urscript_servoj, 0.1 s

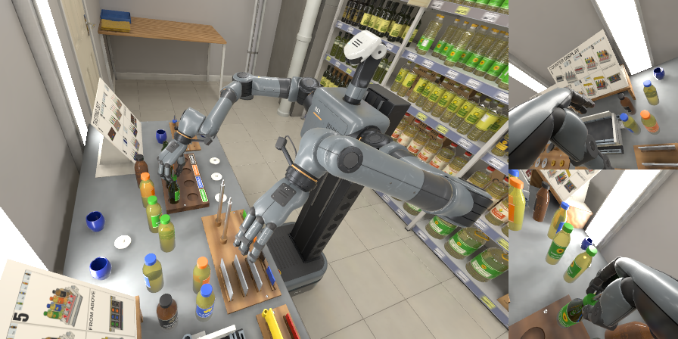R joints 73 48 -75 89 65 -48 34, 692 -57 160, 0 2 -100, 87 50 1, 16, tips 17 29 123, 25 62 125, 6 62 124, -14 43 56. L joints 66 99 -46 99 -99 79 -135, 559 377 372, 0 0 -100, -91 -42 0, 96, tips 17 13 122, 29 -106 123, 6 -107 125, -18 -107 121. Torso joints 681. Base. Camera 763 644 815, -38 -67 -64, -92 36 17
servoj([1.2692, 0.8331, -1.3074, 1.5466, 1.1427, -0.8361, 0.5972]) # right
rq_move(211) # right
set_thumb([0.017, 0.029, 0.123]) # right
set_index([0.025, 0.062, 0.125]) # right
set_middle([0.006, 0.062, 0.124]) # right
set_ring([-0.014, 0.043, 0.056]) # right
servoj([1.1506, 1.7287, -0.7962, 1.7203, -1.7289, 1.3738, -2.3648]) # left
rq_move(0) # left
set_thumb([0.017, 0.013, 0.122]) # left
set_index([0.029, -0.106, 0.123]) # left
set_middle([0.006, -0.107, 0.125]) # left
set_ring([-0.018, -0.107, 0.121]) # left
set_torso([0.681])
set_base([0.000, 0.000, 0.0000])

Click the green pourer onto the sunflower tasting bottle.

servoj([1.2720, 0.8330, -1.2985, 1.5309, 1.2051, -0.8216, 0.4948]) # right
rq_move(250) # right
set_thumb([0.020, 0.047, 0.117]) # right
set_index([0.024, 0.051, 0.121]) # right
set_middle([0.006, 0.053, 0.121]) # right
set_ring([-0.013, 0.042, 0.057]) # right
servoj([1.1503, 1.7297, -0.7961, 1.7212, -1.7284, 1.3735, -2.3645]) # left
set_base([0.000, 0.000, -0.0004])
